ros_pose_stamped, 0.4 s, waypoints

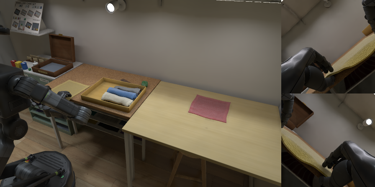R 408 -73 764, 81 8 -59, 57 18 81, 23, tips 15 14 124, 21 50 126, 4 55 125, -13 55 122, -28 55 109. L 408 103 763, 81 -8 -59, -57 17 -80, 11, tips 15 -31 124, 21 -55 126, 4 -60 125, -13 -55 122, -28 -58 109. Base. Camera -507 -1132 1602, 77 35 -54, 41 -91 -1
right_pose: {position: {x: 0.4085, y: -0.0735, z: 0.7636}, orientation: {x: 0.556, y: 0.695, z: 0.320, w: 0.324}}
right_gripper: {position: 0.0233}
right_thumb: {thumb_x: 0.0147, thumb_y: 0.0142, thumb_z: 0.1245}
right_index: {index_x: 0.0208, index_y: 0.0501, index_z: 0.1255}
right_middle: {middle_x: 0.0040, middle_y: 0.0550, middle_z: 0.1254}
right_ring: {ring_x: -0.0127, ring_y: 0.0555, ring_z: 0.1216}
right_little: {little_x: -0.0281, little_y: 0.0553, little_z: 0.1091}
left_pose: {position: {x: 0.4079, y: 0.1030, z: 0.7630}, orientation: {x: -0.560, y: 0.692, z: -0.319, w: 0.324}}
left_gripper: {position: 0.0112}
left_thumb: {thumb_x: 0.0150, thumb_y: -0.0313, thumb_z: 0.1242}
left_index: {index_x: 0.0208, index_y: -0.0551, index_z: 0.1257}
left_middle: {middle_x: 0.0041, middle_y: -0.0600, middle_z: 0.1249}
left_ring: {ring_x: -0.0126, ring_y: -0.0553, ring_z: 0.1215}
left_little: {little_x: -0.0280, little_y: -0.0575, little_z: 0.1094}
base: {forward: 0.0000, left: 0.0000, turn_left: 0.000}

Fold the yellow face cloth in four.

right_pose: {position: {x: 0.4075, y: -0.0732, z: 0.7625}, orientation: {x: 0.558, y: 0.696, z: 0.318, w: 0.320}}
right_gripper: {position: 0.0182}
right_thumb: {thumb_x: 0.0147, thumb_y: 0.0141, thumb_z: 0.1245}
right_index: {index_x: 0.0208, index_y: 0.0477, index_z: 0.1249}
right_middle: {middle_x: 0.0040, middle_y: 0.0470, middle_z: 0.1255}
right_ring: {ring_x: -0.0127, ring_y: 0.0475, ring_z: 0.1217}
right_little: {little_x: -0.0279, little_y: 0.0488, little_z: 0.1092}
left_pose: {position: {x: 0.4075, y: 0.1036, z: 0.7634}, orientation: {x: -0.561, y: 0.694, z: -0.316, w: 0.322}}
left_gripper: {position: 0.0000}
left_thumb: {thumb_x: 0.0150, thumb_y: -0.0385, thumb_z: 0.1242}
left_index: {index_x: 0.0209, index_y: -0.0473, index_z: 0.1239}
left_middle: {middle_x: 0.0041, middle_y: -0.0536, middle_z: 0.1250}
left_ring: {ring_x: -0.0126, ring_y: -0.0474, ring_z: 0.1216}
left_little: {little_x: -0.0275, little_y: -0.0496, little_z: 0.1095}
base: {forward: 0.0000, left: -0.0003, turn_left: 0.000}
